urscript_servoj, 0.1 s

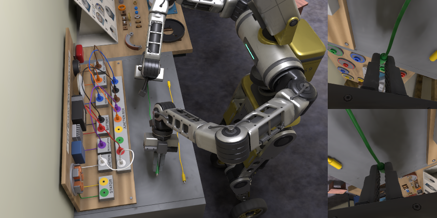R joints 105 20 -123 95 93 -92 -2, 437 -188 70, -3 -54 -84, 95 -27 14, 10. L joints 101 29 -119 99 71 -88 -26, 496 222 71, 26 50 -83, -96 19 -18, 10. Torso joints 465. Base. Camera 600 775 1174, -14 -58 -81, -97 25 -1
servoj([1.8288, 0.3411, -2.1523, 1.6602, 1.6229, -1.6118, -0.0284]) # right
rq_move(233) # right
servoj([1.7677, 0.5055, -2.0765, 1.7220, 1.2386, -1.5426, -0.4593]) # left
rq_move(232) # left
set_torso([0.465])
set_base([0.000, 0.000, 0.0000])

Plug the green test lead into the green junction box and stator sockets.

servoj([1.8546, 0.3693, -2.0984, 1.6769, 1.6358, -1.5614, 0.0546]) # right
rq_move(255) # right
servoj([1.7900, 0.6209, -2.0269, 1.7571, 1.2732, -1.4899, -0.4331]) # left
rq_move(254) # left
set_base([0.000, 0.000, -0.0001])
